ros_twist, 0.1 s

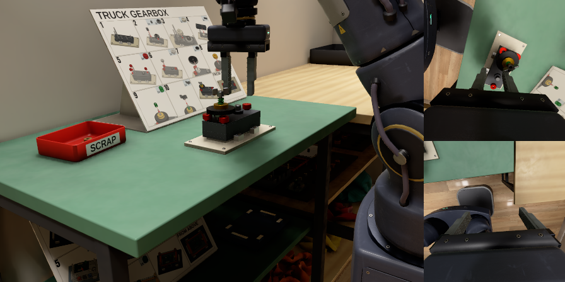R 266 -277 217, 0 0 -100, 0 -100 0, 110. L 444 38 108, 0 1 -100, 94 33 0, 36. Camera -22 703 263, 60 -74 -31, -78 -62 -3

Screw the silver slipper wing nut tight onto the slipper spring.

right_twist: {linear: {x: 0.000, y: 0.000, z: 0.000}, angular: {x: 0.00, y: 0.00, z: 0.00}}
right_gripper: {position: 0.110}
left_twist: {linear: {x: -0.043, y: 0.064, z: -0.005}, angular: {x: 0.00, y: -0.01, z: 0.25}}
left_gripper: {position: 0.036}
